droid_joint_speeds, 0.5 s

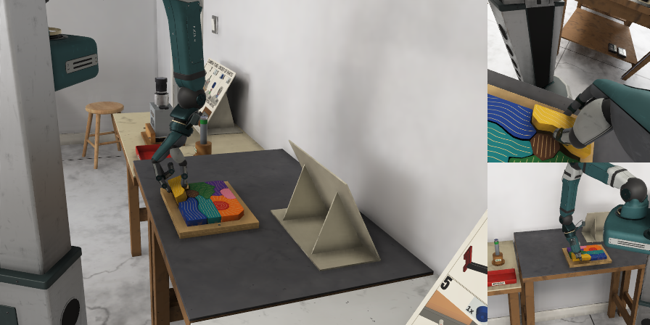R joints 29 73 100 33 -132, 328 -189 53, -21 -40 -89, -36 88 -31, 14, tips 15 26 124, 15 65 126, 7 44 65. Torso joints 909. Base. Camera -734 -574 557, 92 18 -36, 20 -98 4

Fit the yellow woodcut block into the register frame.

[0.02, 0.05, -0.04, -0.02, -0.02, 1.00, 0.000, 0.000, 0.000, 0.000, 0.000, 0.000, 0.000, 0.000, 0.000, 0.000, 0.000, 0.000, 0.000]
